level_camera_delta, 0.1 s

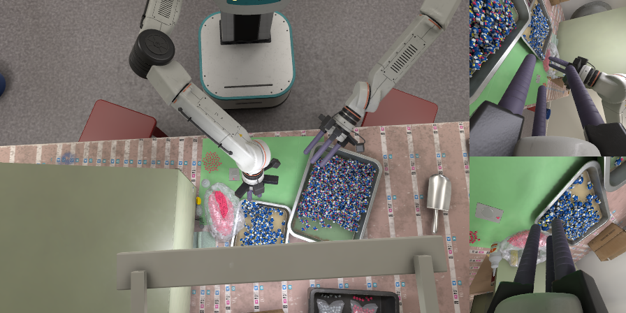R 59 1309 118, 5 93 -36, 99 -10 -12, 24. L 250 1222 223, -59 41 -70, -26 -91 -32, 58. Camera 2159, 0 98 18, 100 0 0

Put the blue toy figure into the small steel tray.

R516502486491484503492 L499500500500500500503
